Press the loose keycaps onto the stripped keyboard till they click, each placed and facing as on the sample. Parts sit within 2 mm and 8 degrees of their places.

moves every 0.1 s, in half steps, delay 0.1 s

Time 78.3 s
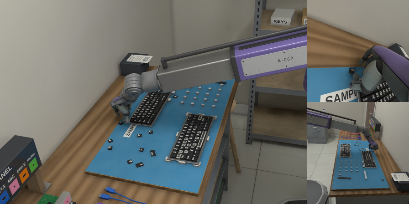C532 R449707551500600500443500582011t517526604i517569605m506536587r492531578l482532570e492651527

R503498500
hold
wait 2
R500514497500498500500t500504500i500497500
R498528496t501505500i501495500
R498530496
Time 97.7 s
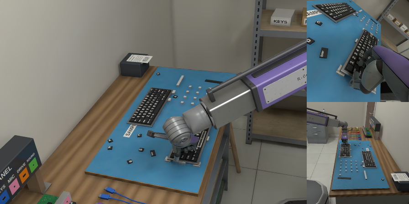C532 R503710493491600502536501593004t518529605i518565605m507532569r492528565l483531557e524652471

R480480510498498499500r500501506l500500505
R457472520498496496500t499498499m500502509l500501509
R419478536498496493500r499502506l500500504
R392490545499494492500m500501503r499502505l500500506
R384500549499494492500m500501503r499502504l500500505
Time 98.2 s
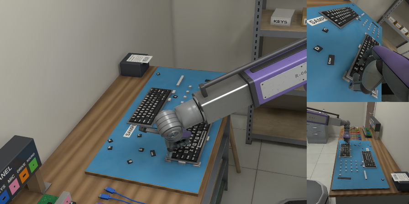C532 R495705496493600501535501594011t517526604i517570606m507534580r492530572l482531565e516648474

R393502546499494492500m500501503r500501503
R416508536499494494500m500501503r500500502
R440510525500496497500m499501503l500501502
R469508514m499501503
R489502507
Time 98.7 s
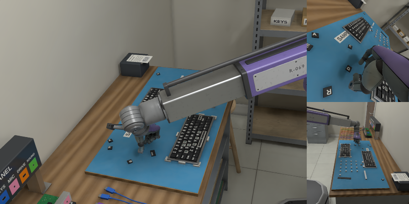C532 R472707505500600500530500595012t517526604i517570606m507535584r491531578l482531569e491650482

Rl500501501
hold
hold
R499514502t500503500i500496499
R498528503t500505500i501495499
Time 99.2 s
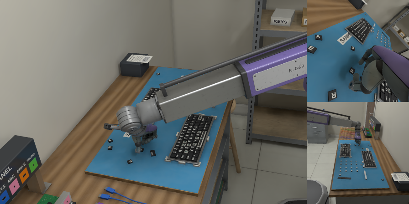C532 R471707506500600500530500595012t517526604i517570606m506536586r491531578l482532570e490651482

R498530503i501495499
R500522503i500495499
R502510501500500500500t500502500i500495499
hold
Rt500502500i500496500
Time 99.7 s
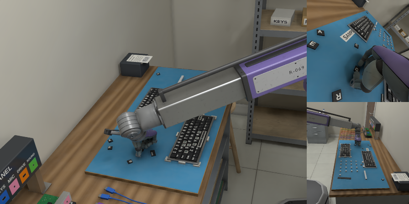C532 R470713507500600500530500595003t517531604i518563604m506536586r491531578l482532570e489656482

Rt500503500i500496500
Rt500503500i500496500
Rt501500500i500499500
Rt501502499i501498499m500500499r500500498l501500499
Rt501503498i501497498m501498496r500499496l501499496
